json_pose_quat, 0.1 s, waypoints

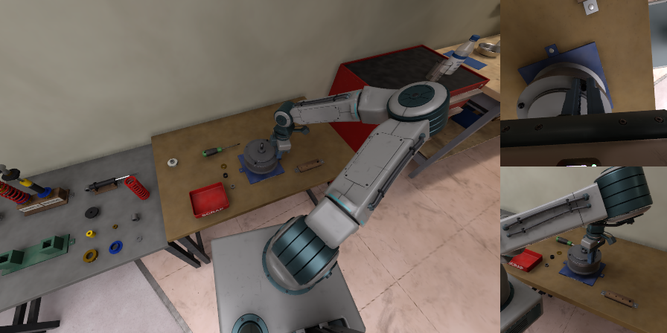R 486 -102 117, 0 1 -100, -100 8 0, 8. Base. Head -12 55. Camera -7 135 796, 55 -12 -82, -22 -98 0
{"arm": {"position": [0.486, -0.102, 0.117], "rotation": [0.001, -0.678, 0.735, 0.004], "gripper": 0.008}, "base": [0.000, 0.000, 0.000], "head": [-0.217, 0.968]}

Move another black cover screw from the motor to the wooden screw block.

{"arm": {"position": [0.486, -0.104, 0.130], "rotation": [0.001, -0.675, 0.738, 0.005], "gripper": 0.000}, "base": [0.000, 0.000, 0.001], "head": [-0.216, 0.968]}
